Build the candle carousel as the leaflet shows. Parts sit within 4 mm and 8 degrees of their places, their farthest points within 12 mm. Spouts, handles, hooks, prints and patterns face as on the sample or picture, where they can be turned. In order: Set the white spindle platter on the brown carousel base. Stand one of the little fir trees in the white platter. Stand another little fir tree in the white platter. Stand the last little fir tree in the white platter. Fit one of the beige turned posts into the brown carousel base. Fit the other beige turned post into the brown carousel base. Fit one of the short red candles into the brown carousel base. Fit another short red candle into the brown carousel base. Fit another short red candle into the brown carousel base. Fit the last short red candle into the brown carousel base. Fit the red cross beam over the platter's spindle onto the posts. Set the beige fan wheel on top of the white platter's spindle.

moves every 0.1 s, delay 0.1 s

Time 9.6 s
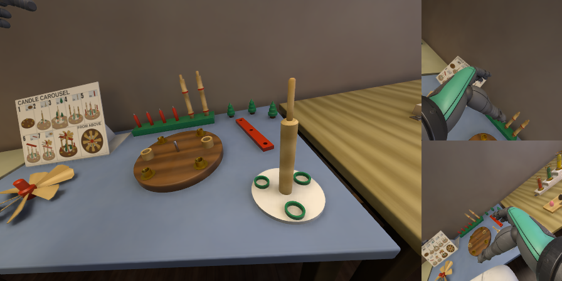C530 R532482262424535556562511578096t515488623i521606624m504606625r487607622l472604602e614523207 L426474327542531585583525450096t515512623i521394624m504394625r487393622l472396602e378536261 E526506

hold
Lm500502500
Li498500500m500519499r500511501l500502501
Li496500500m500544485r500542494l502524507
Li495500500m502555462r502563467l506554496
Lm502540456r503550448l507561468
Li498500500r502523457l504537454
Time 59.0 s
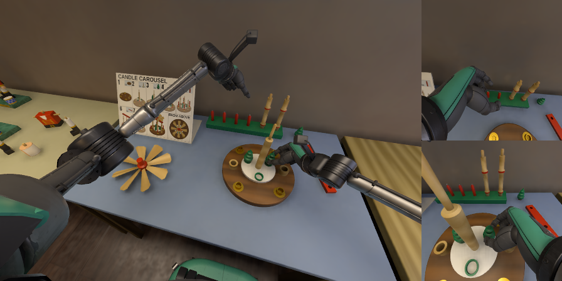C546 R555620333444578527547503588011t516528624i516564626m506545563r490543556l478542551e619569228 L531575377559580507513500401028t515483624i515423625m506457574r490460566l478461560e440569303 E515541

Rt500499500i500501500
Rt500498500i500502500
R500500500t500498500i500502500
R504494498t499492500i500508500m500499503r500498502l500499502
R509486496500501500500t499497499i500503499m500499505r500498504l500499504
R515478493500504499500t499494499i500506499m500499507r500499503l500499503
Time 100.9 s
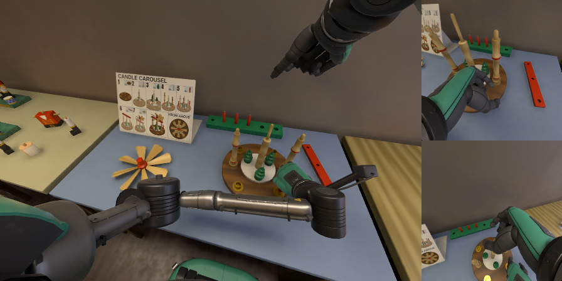C546 R541539332463582543577501564022t515521624i515572626m506544575r490541566l478539560e606542262 L565614306548585523542501409020t515477624i515429626m506457574r490459565l479461559e470590283 E515541

L500513499r500501501
L500513500
L500516501
L500518500m500499502r500500502
L501519500
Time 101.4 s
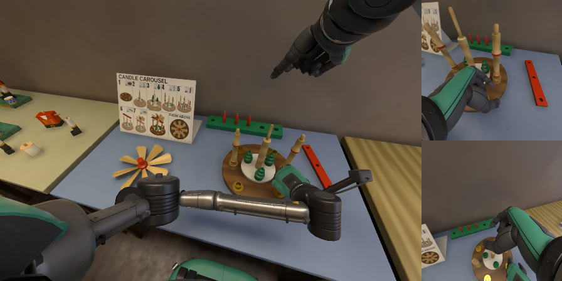C546 R541539333463582543577501564022t515521624i515572626m506544575r490541566l478539560e606542263 L565616307547585523542502409020t515477624i515429626m506457573r490460565l478461560e470590284 E515541

L501519501m500499503
L501519501m500499504r499500503
hold
hold
L501505501m500499504
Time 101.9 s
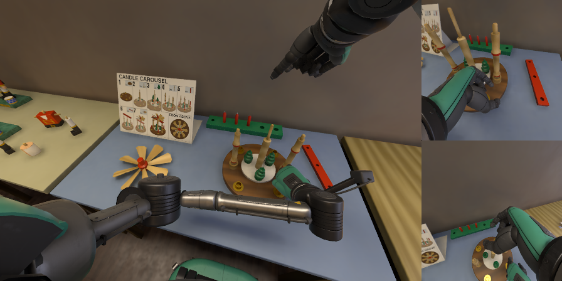C546 R541539333463582543577501564022t515521624i515572626m506544575r490541566l478539560e606542263 L565617307546586523542503409020t515477624i515429626m506457573r490460565l478461560e471590284 E515541

L501492501m500498505r500501503e497499503
L501482502e499492509
L498475502m500499501e499486514
L489474501500499497500m500500498r500500499e494488514
L478476502500498498500t500501500i500499500
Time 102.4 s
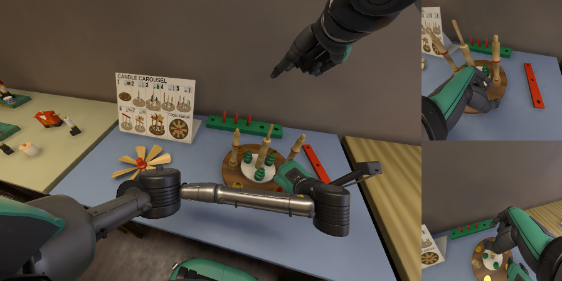C547 R541539332462582543577502564022t515521624i515572626m506544575r490541566l478539560e606542262 L564610306547585523542501409021t515477624i515429626m506455577r490461568l478461560e471587286 E515541

L463484506500497499500m500501498
L450493509500497499500r500499499
L443500510500497499500e446504506
L442503510501497499500e443501504
L443503513501497499500e442498501
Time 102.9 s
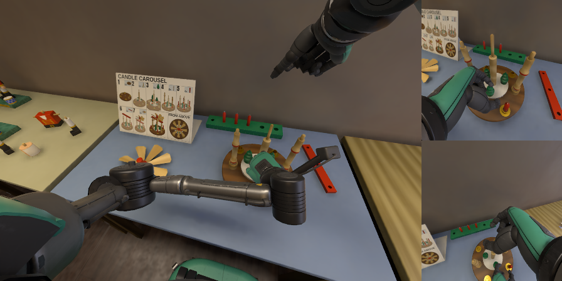C546 R541539332462582543577502564022t515521624i515572626m506544575r490541566l478539560e606542262 L543604310549584525546500411021t515478624i515428626m506456574r490460567l478461560e454587290 E515541

L444503516500496499500i500501500e441495497
L446500521500496499500e442490495
L449499525500497499500e444485493
L455498533501497499500e451482493
L462497541501497499500e461481494
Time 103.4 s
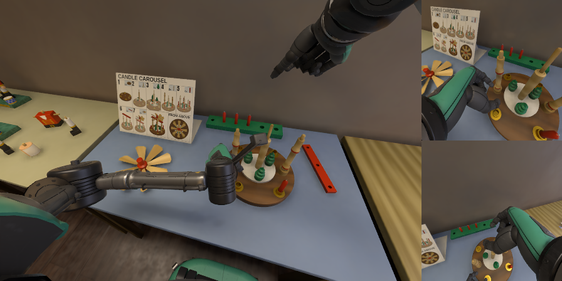C546 R541539332463582543577502564022t515521624i515572626m506544575r490541566l478539560e606542262 L516604320549582528551499414021t515478624i515429626m506456574r490460566l478461560e425584289 E515541

L472497549500496499500e474483498
L481498554500496499500e486486502
L489497556501497499500e497489506
L493498557501497499500e504492509
L497499557501497499500e511495511
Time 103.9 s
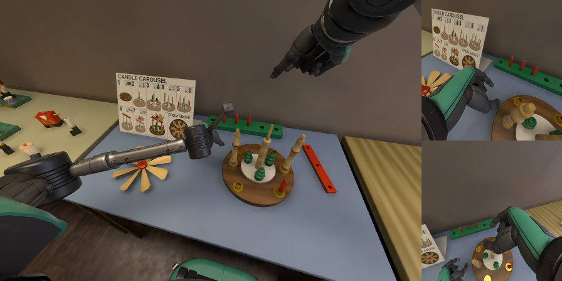C546 R541539332463582543577501564022t515521624i515572626m506544575r490541566l478539560e606542262 L504603346549581532556499417021t515478624i515429626m506456574r490460566l478461560e413576289 E515541

L500499558501496499500e516497512
L501499558501496499500e520497513
L502501557501497499500e523497514
L503502558501497499500e527496515
L505504556501497499500e531496515
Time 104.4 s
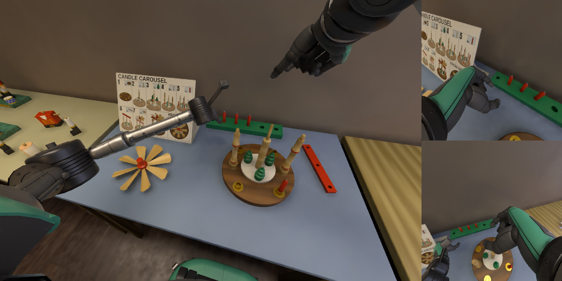C546 R541539332463582543577501564022t515521624i515572626m506544575r490541566l478539560e606542262 L504603375549580535560498420021t515478624i515429626m506456574r490460566l478461560e421573295 E515541

L508509549501497499500e533497513
L511514539501497499500e533499510
L512516525
L511514513
L507510504501499500500
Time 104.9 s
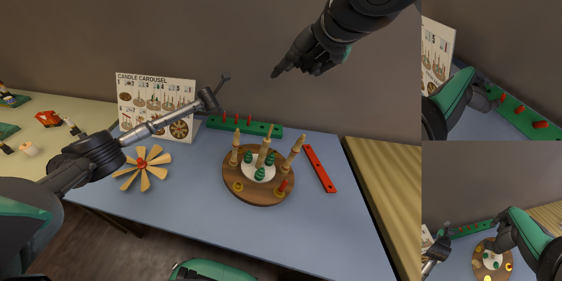C547 R541539332463582543577501564022t515521624i515572626m506544575r490541566l478539560e606542262 L508609395549579537563497423021t515478624i515429626m506456574r490460566l478461560e435572301 E515541

hold
L501501500
hold
hold
L501500499
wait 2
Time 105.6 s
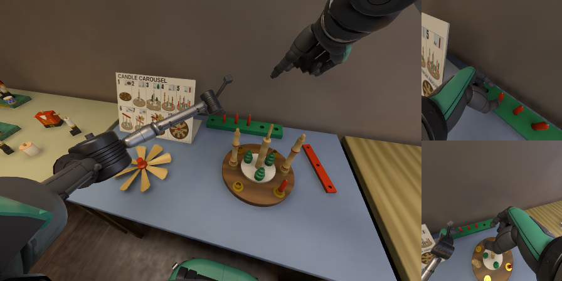C547 R541539332463582543577501564022t515521624i515572626m506544575r490541566l478539560e606542262 L509610396548579538564498423021t515478624i515429626m506456574r490460566l478461560e438573301 E515541

L504508502501500501500
L509516506t500497500i500504500
L511521508501501502500t500495500i500506500
L511519508t500495500i500506500
L508514506t500495500i500506500
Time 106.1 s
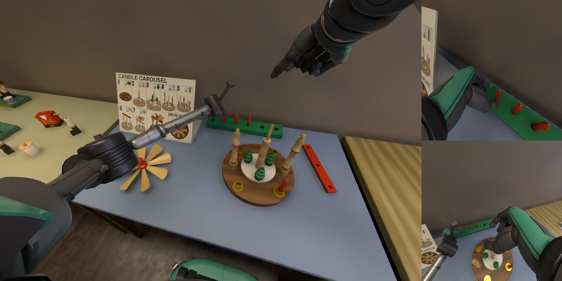C546 R541539332463582543577501564022t515521624i515572626m506544575r490541566l478539560e606542262 L512616398547579539564500423017t515476624i515432626m506456574r490460566l478461560e443574301 E515541

L506509504t500496500i500506500
L502504502t500496500i501507500
Lt500496500i501507500
Lt500496500i501507500
Lt500498500
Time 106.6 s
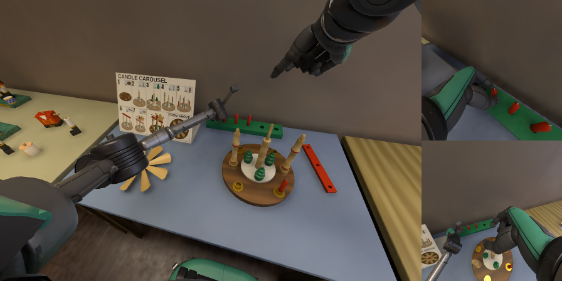C546 R541539332463582543577501564022t515521624i515572626m506544575r490541566l478539560e606542262 L514620400547579539563500423006t515469625i516441626m506456574r490460566l478461560e448574301 E515541

Lt500495498i501507497m500500499r500500499
Lt501489496i502511495m500500497r500500497l501500497
Lt501484495i502514494
Li502513495m500500497r500500497
Lm500500497r500500497l501499497
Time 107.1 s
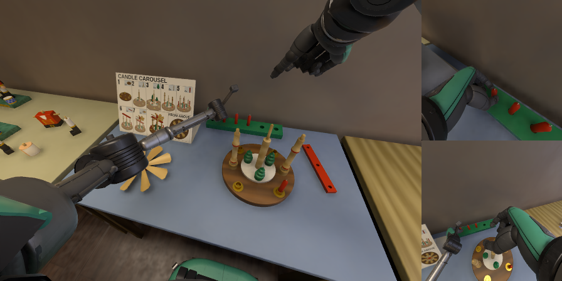C547 R541539332463582543577501564022t515521624i515572626m506544575r490541566l478539560e606542262 L514620400547579539563500423003t515468624i517444625m506456572r490460564l479461557e448574301 E515541

L500494500t502486496i502514495m500500497r500500497
L500486500m500500497r500500497
L500477501500503500500m500500497r500500497l500500498
L500472501500509500500e484489505
L500473497500515500500m500500497r500499497l500500498e477489504
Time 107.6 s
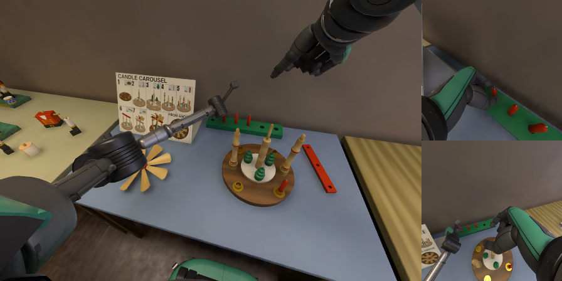C547 R541539332463582543577502564022t515521624i515572626m506544575r490541566l478539560e606542262 L514616400547579538562500422003t515468624i516444626m506456568r490460560l479460554e447573301 E515541

L501478491500519500500e473492501
L504486484500520499500m500500497l500499499e474497498
L507494479500521499500e475499496
L508501476500521499500m500499498r500499499l500499499
L508503475500521500500
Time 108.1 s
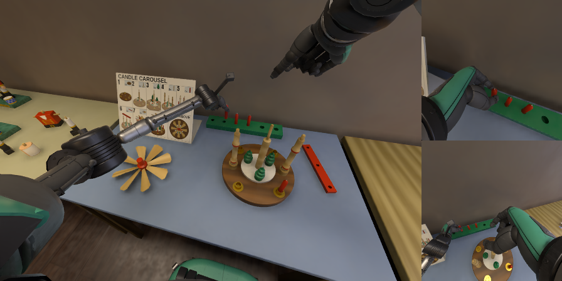C546 R541539332463582543577501564022t515521624i515572626m506544575r490541566l478539560e606542262 L516607394557579522536500407003t515468624i516444626m506456564r490459557l478459552e435570302 E515541

L507503475499520500500
L508502475499521499500r499499499
L508501475500521499500
L508500475500521500500
L509498476500520500500
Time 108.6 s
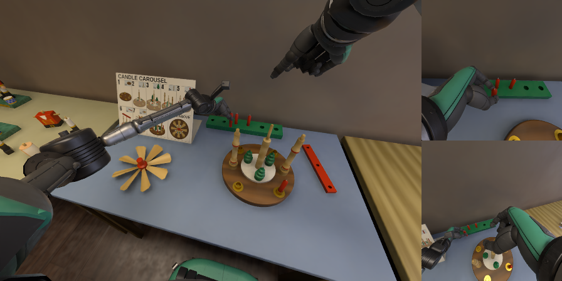C546 R541539332463582543577502564022t515521624i515572626m506544575r490541566l478539560e606542262 L521608381561579500500500400004t515468624i516444626m506455563r490458556l478459551e427569300 E515541

L509496476500520500500
L509495476500521500500
L508492476499521500500
L508490477499521500500
L508487478500521499500
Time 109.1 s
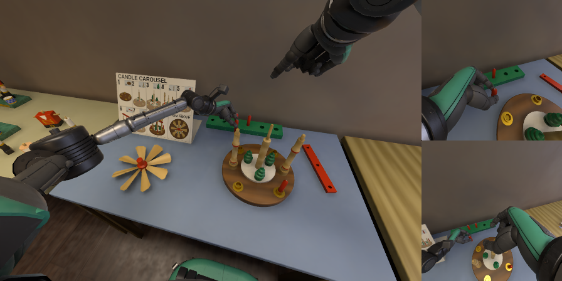C546 R541539332463582543577501564022t515521624i515572626m506544575r490541566l478539560e606542262 L525606368557579479466500406004t515468624i516444626m506455563r490458556l478459551e424567300 E515541

L509487479500521499500
L509488479500520500500e508496505
L508497482500520501500
L505511488500520500500
L503521495499517500500
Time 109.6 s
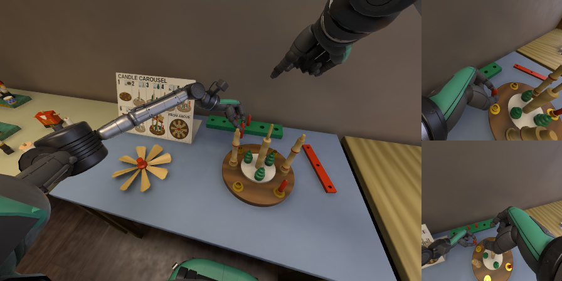C546 R541539332463582543577501564022t515521624i515572626m506544575r490541566l478539560e606542262 L529601357546579460435500424004t515468624i516444626m506455563r490458556l478459551e427566301 E515541

L501521498499511500500
L500515500500505500500
L499509500501502500500
hold
hold
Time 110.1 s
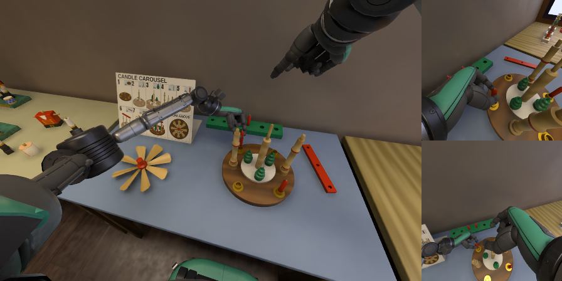C547 R541539332463582543577501564022t515521624i515572626m506544575r490541566l478539560e606542262 L529609355539579452423499437004t515468624i516444626m506455563r490458556l478459551e434570302 E515541

hold
L500504498499500501500
L500507497498500502500
L501508497
L500507499
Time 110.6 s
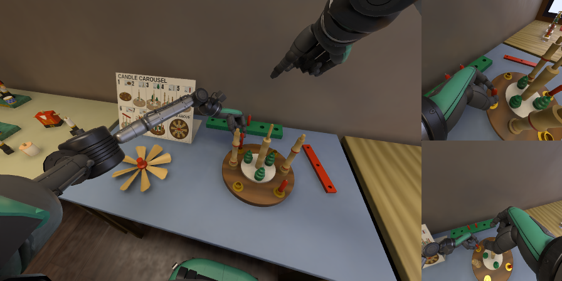C546 R541539332463582543577501564022t515521624i515572626m506544575r490541566l478539560e606542262 L529611354537579451423497437004t515468624i516444626m506455563r490458556l478459551e435570302 E515541

L500507500
L500507500
hold
hold
hold
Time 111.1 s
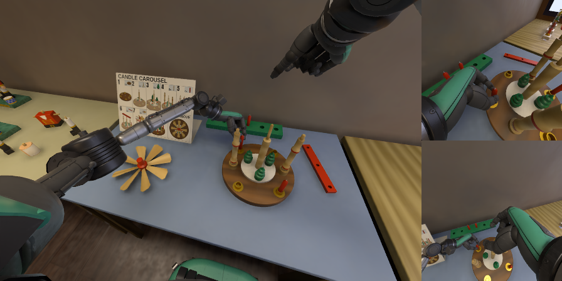C546 R541539332463582543577501564022t515521624i515572626m506544575r490541566l478539560e606542262 L529614354537579451423497437004t516468624i516444626m506455563r490458556l478459551e436571301 E515541

Lt501493498i501507498
L499502500t500499500i500501500
Lt500501500i500499500
Lt500502500i500499500
Lt500502500i500498500
Lt500503500i500497500
L501496499t500508500i499489499m500502503r500500503l500500502
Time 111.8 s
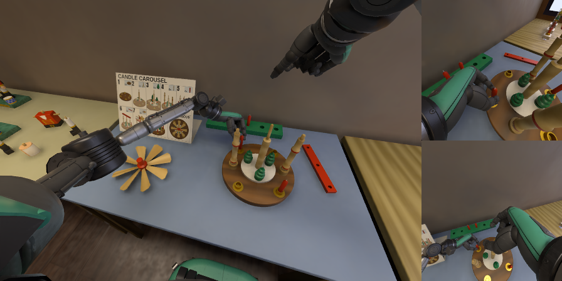C546 R541539332463582543577502564022t515521624i515572626m506544575r490541566l478539560e606542262 L529615354537579451423497437008t516471624i516442626m506455563r490458556l478459551e436571301 E515541

L502492497501500500500i499488499m500501503r500501504l500501503
L504490494503500501500t499504500m500501508r501503504l501502506
L505491490504500502500m500499505r500501505
L505493485505500502500t500499500m500500506l500500503
L504495482505500502500m500501504r500500504l500500502
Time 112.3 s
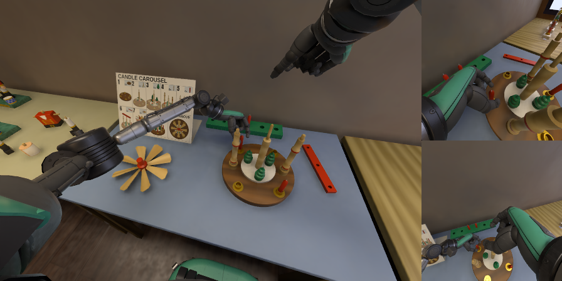C546 R541539332463582543577501564022t515521624i515572626m506544575r490541566l478539560e606542262 L530612352536581453423498437020t515478624i515429625m506456570r490460561l479461556e434570301 E515541

L502498482505500502500m500501503r500500502l500500502e486496498
L501500484504501501500m500500502r500500502
L500504491
L500509496501500500500r500500501
L499512499
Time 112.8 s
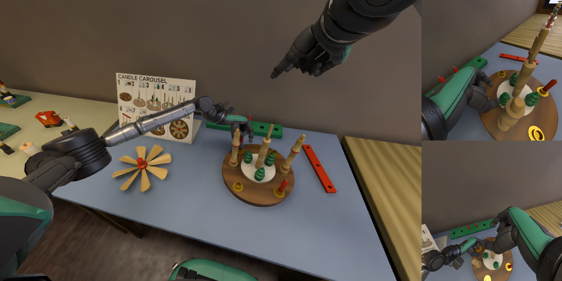C546 R541539332463582543577501564022t515521624i515572626m506544575r490541566l478539560e606542262 L531611345534585459422501437019t515477624i515429625m506457574r490460565l478461559e428570300 E515541

L499512499
L499514500
L500515500r500500501
L500515499
L499515499m500499501
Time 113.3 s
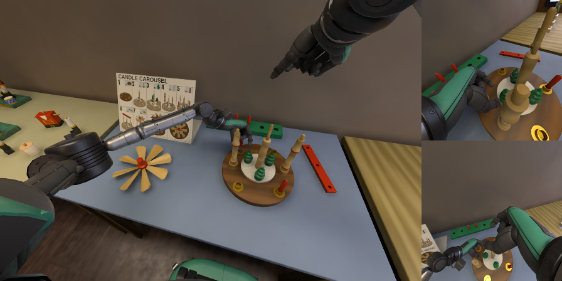C546 R541539333463582543577501564022t515521624i515572626m506544575r490541566l478539560e606542263 L532616345535585461423502437019t515477624i515429625m506457573r490460565l478461559e428572299 E515541

L498517498
L498519498m500499503r500501502
hold
hold
hold
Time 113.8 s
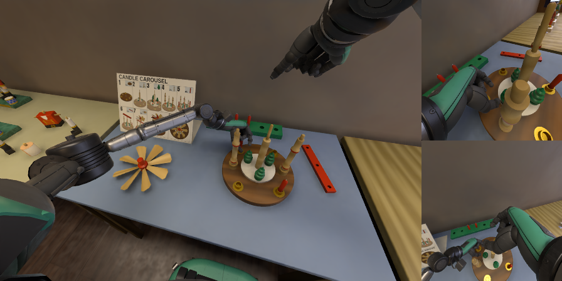C546 R541539333463582543577501564022t515521624i515572626m506544575r490541566l478539560e606542263 L532617346535586463423504437019t515477624i515429625m506457572r490460565l478461559e429572300 E515541

Lm499499504r500500503
hold
Lm500498505
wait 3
L499507497r499501503
L499496497
